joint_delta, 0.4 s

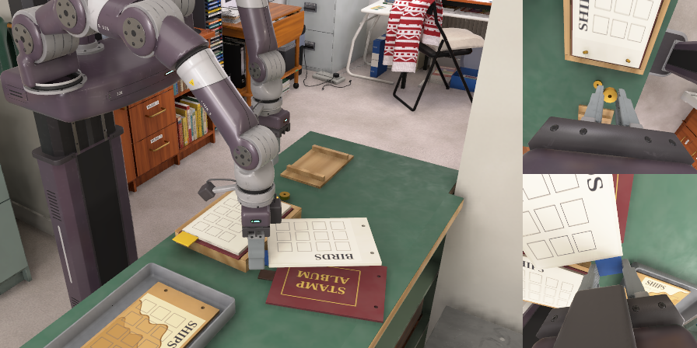R joints 1 64 18 55 0 43 -36, 580 -200 91, 1 0 -100, 57 -82 1, 43. L joints -16 32 38 90 0 19 106, 421 86 121, 1 0 -100, -100 -1 -1, 24. Torso joints 859. Base. Camera 1049 -892 747, -48 72 -50, 84 55 -1

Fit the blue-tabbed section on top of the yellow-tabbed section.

R499440540567508454324490 L500499500501500499500476 B500500500
